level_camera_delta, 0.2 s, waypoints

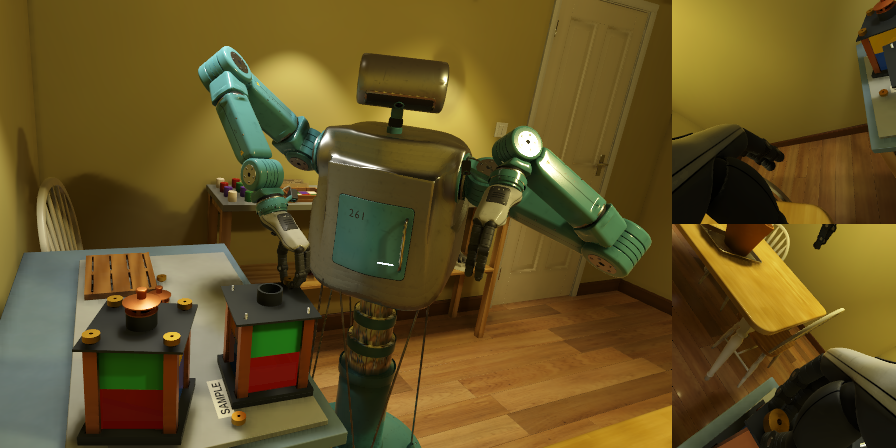R -49 405 906, 0 100 1, 66 0 -75, 18, tips 14 29 124, 24 62 125, 6 62 125. L 288 284 800, 0 100 0, 42 0 91, 96, tips 15 12 123, 21 -106 124, 4 -106 125. Base. Camera 1384, 3 29 96, 99 -11 0

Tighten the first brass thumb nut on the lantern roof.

R501500500500477500498t500500500i500500500 L500500500 B500500500
